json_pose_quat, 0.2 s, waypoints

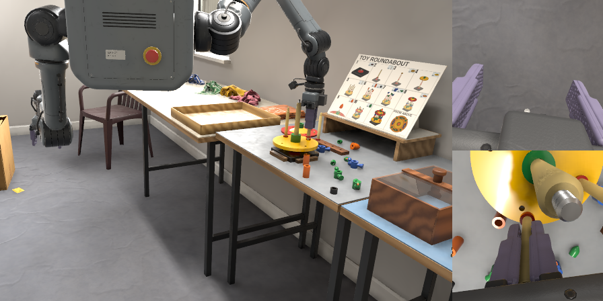R 194 -581 936, 0 0 -100, 81 -58 1, 11. L 479 454 754, 21 11 -97, 1 -99 -11, 94. Base. Camera -1173 -177 1300, 94 -7 -32, -6 -100 4
{"right": {"position": [0.194, -0.581, 0.936], "rotation": [0.002, 0.889, 0.458, 0.002], "gripper": 0.011}, "left": {"position": [0.479, 0.454, 0.754], "rotation": [0.057, -0.993, 0.000, -0.107], "gripper": 0.094}, "base": [0.000, 0.000, 0.000]}

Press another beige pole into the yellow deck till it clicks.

{"right": {"position": [0.191, -0.575, 0.937], "rotation": [0.001, 0.889, 0.458, 0.001], "gripper": 0.000}, "left": {"rotation": [0.056, -0.993, 0.000, -0.107]}}
